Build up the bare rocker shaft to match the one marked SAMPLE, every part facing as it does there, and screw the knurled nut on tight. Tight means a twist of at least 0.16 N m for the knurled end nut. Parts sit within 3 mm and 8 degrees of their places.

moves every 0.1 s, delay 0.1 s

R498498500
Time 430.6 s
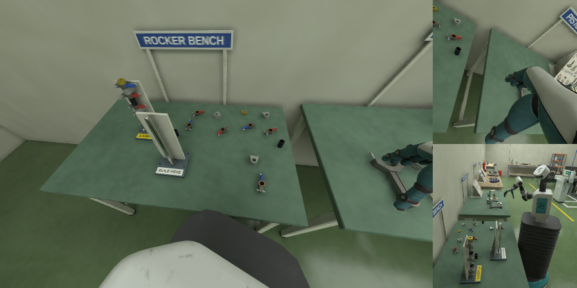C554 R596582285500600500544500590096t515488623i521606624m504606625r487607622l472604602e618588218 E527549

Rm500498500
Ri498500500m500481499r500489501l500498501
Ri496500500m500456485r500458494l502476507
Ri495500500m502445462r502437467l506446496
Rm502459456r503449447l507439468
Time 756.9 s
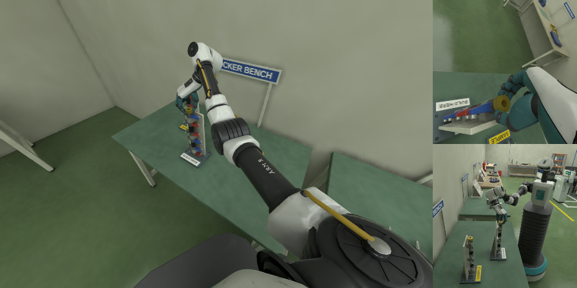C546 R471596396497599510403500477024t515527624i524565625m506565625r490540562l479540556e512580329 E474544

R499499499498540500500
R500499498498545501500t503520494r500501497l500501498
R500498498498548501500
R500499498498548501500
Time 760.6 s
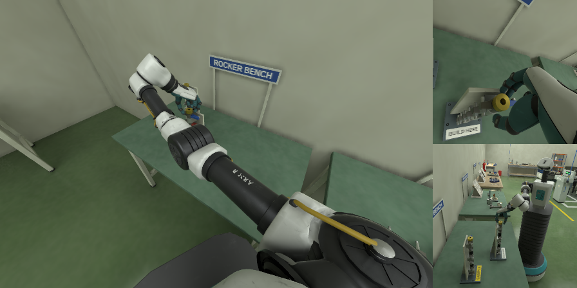C546 R471596395498600503587500550040t515519624i523574625m506574625r490541563l478540558e487576314 E474544

R500499499499462498500r500500502l501500501
R500499499499455498500r500500502
R501498499499452498500r500499501
R500498499499451498500r500499501
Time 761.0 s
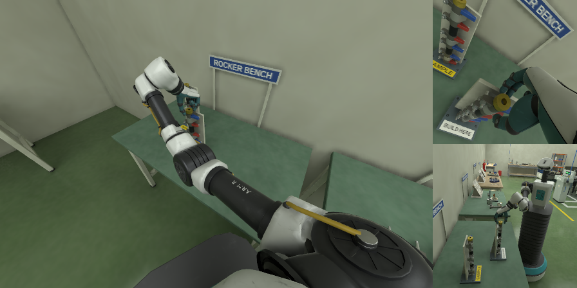C546 R471596395499600501546500589040t515519624i523574625m506574625r490541566l479540559e490590311 E474544

R500498498500451497500
R500498499501451497500
R499498499501452498500
R500498499501452498500
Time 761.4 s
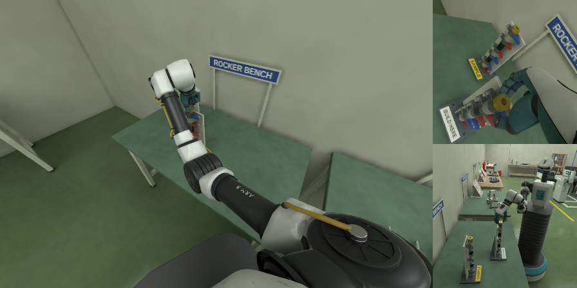C546 R471596396502600501478500597040t515519624i523574625m506574625r490540566l479540559e497596313 E474544

R500498498501452498500
R500498498501451498500
R499498499501451499500
R500499499502451499500
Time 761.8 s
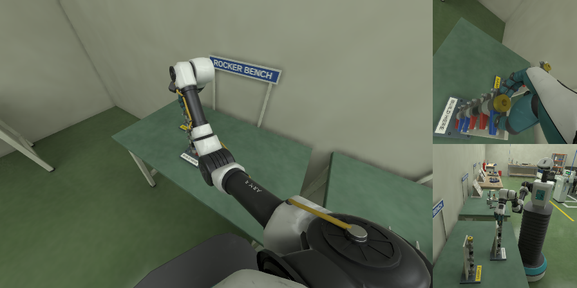C546 R471596396504600505420500560040t515519624i523574625m506574625r490540566l479540559e507594321 E474544

R500498498502452500500
R500498498502453500500
R501498498501458500500
R501498498501466500500
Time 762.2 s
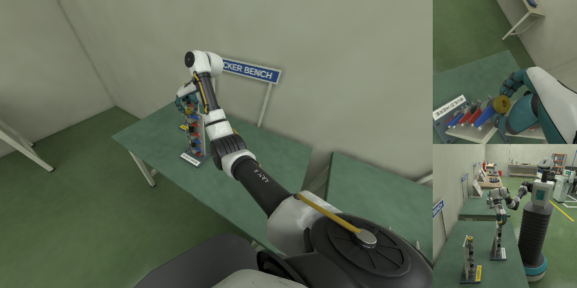C546 R470596396500600510400500504040t515519624i523574625m506574625r490540566l479540559e512586327 E474544

R500498498501476500500
R500498498501485500500t500504500i500496500m500495500
R500498498500493500500
Rt500504500i500496500m500495500
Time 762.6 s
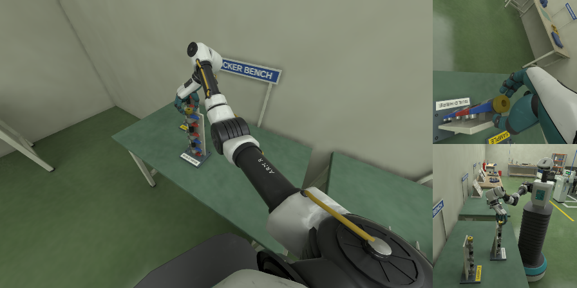C546 R471596396496599510406500466036t515521624i523572625m506571625r490540566l479540559e512573330 E474544

Rt500503500i500496500m500495500
R500499498500500500500t500503500i500496500m500495500
Rt500503500i500496500m500495500
R500498498t500501500i500496500m500500499
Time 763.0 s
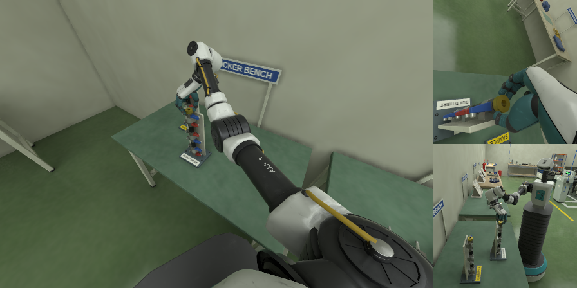C546 R471596396496599510406500465027t515524624i523568625m506566626r490540566l479540559e512573331 E474544

Ri500501500m500499499
Rt500508498i500498499m500495498r500500499l500500499
Rt501516496i499494498m500491497r500500497l500500497
R500498498500501500500t501514496
R500498498500506500500t501513497r500500497
R499498498500513500500i499493498m499491497r500500497l501501498
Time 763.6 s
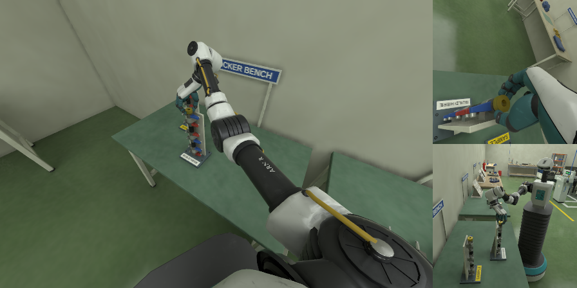C546 R471596396496599510406500466024t515527624i524566625m507566625r490540563l479540557e512574330 E474544

R499498498499523500500l501501498
R499498498499531500500i499494499r500500497l500501498
R499498498498539500500
R499498498498546500500r500500497l500500498
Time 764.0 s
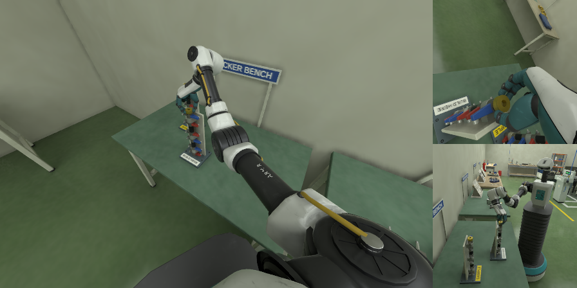C546 R471596396500600509400499502024t515526624i524566625m506565625r491540560l479541554e512587326 E474544

R500499498498548500500t502515496i499493498m500491497l500501498
R500499498498549501500t502517495i499491497m500490496r500501498
R500498498498549501500t503519495i499490497m500489496l500501498
R500498498498549501500r499501499
